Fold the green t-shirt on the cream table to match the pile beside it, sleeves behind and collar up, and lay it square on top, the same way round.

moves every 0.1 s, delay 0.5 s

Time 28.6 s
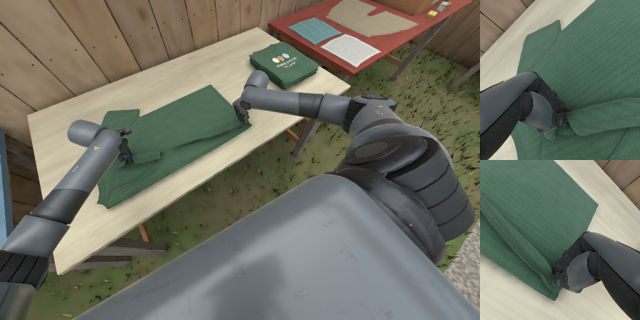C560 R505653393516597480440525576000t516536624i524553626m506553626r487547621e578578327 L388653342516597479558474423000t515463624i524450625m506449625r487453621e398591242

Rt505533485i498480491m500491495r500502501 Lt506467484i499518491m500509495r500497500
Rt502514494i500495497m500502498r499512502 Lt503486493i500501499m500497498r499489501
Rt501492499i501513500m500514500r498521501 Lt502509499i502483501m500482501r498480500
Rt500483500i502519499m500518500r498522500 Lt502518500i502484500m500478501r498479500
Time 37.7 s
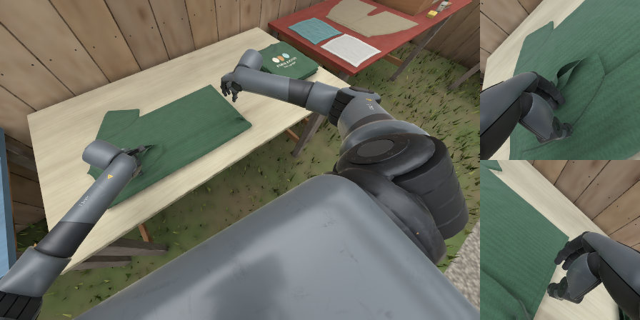C560 R490636413500600500438500578036t517521624i526573625m506573624r485573621e570576332 L399655331510598486558482420036t517480624i526427625m506427625r485427621e397596228

L496500504
L497500504
L497500505
L497500505
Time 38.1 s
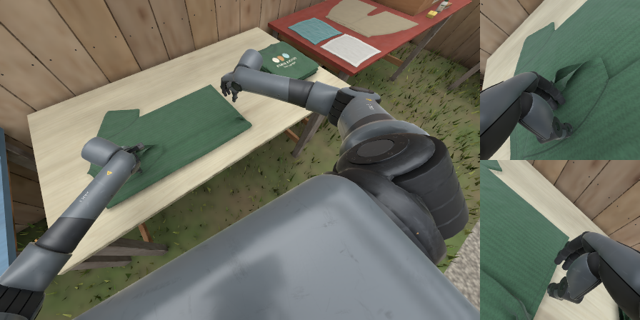C560 R490636413500600500438500578036t517521624i526573625m506573624r485573621e570576332 L397655333510598486558482420036t517480624i526427625m506427625r485427621e397596229

L497500504500499500500
L497500504
L497500504
L496500504
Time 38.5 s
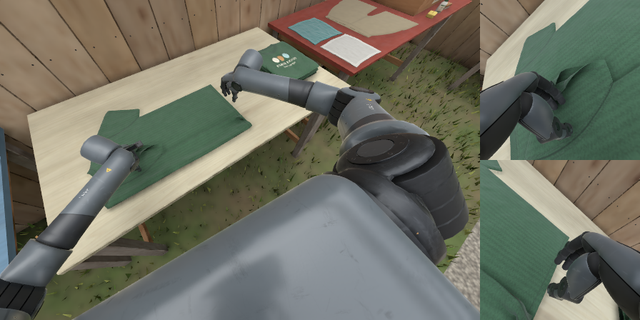C560 R490636413500600500438500578036t517521624i526573625m506573624r485573621e570576332 L396655335510598486558483420036t517480624i526427625m506427625r485427621e397595232

L496499505
L497499505
L497500504
L497500504
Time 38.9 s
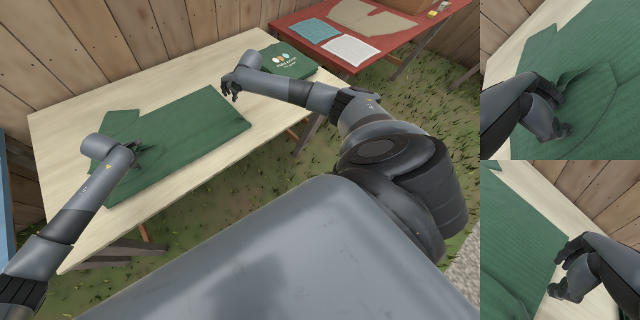C560 R490636413500600500438500578036t517521624i526573625m506573624r485573621e570576332 L394655337510598486559482421036t517480624i526427625m506427625r485427621e398595233

L497500504
L497500504
L497500505
L496500505
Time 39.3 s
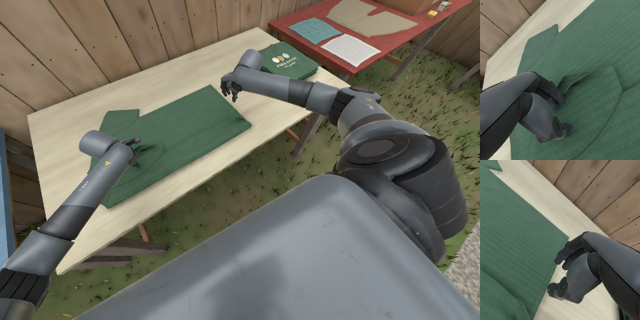C560 R490636413500600500438500578036t517521624i526573625m506573624r485573621e570576332 L393655339510598486559482421036t517480624i526427625m506427625r485427621e398594235

L496500504
L497500504
L497500504
L497500504
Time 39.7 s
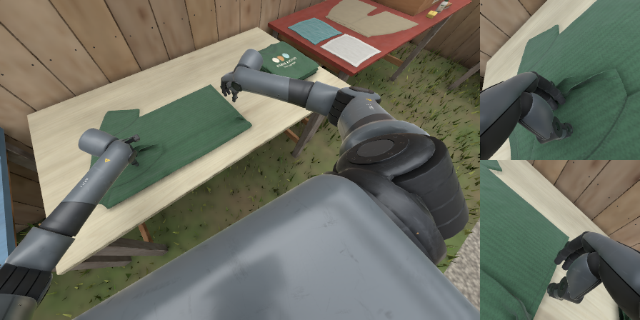C560 R490636413500600500438500578036t517521624i526573625m506573624r485573621e570576332 L392655341510598486559483421036t517480624i526427625m506427625r485427621e398594238

L497500504
L496500505
L496499505
L497499504
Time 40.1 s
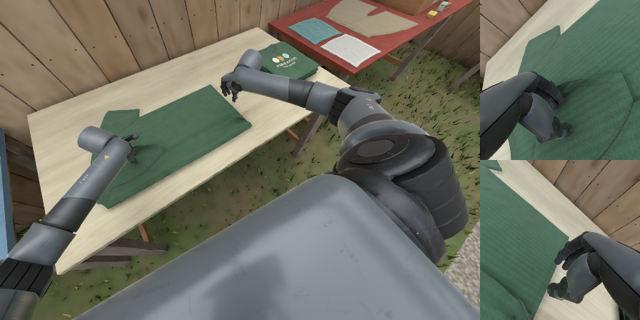C560 R490636413500600500438500578036t517521624i526573625m506573624r485573621e570576332 L390655343510598486559483421036t517480624i526427625m506427625r485427621e399593239

L497500504
L497500504
L497500504
L497500505
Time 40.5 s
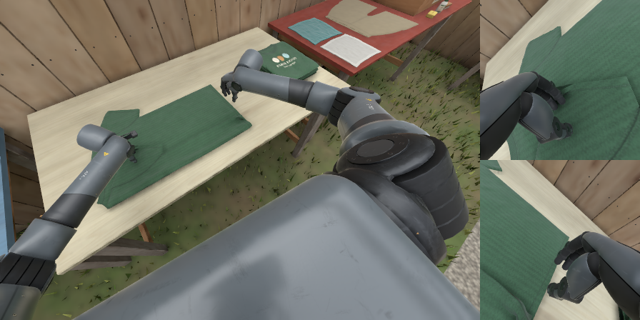C560 R490636413500600500438500578036t517521624i526573625m506573624r485573621e570576332 L388655345510598486559483421036t517480624i526427625m506427625r485427621e399593242

L497500505
L497500504
L496500504
L496500504
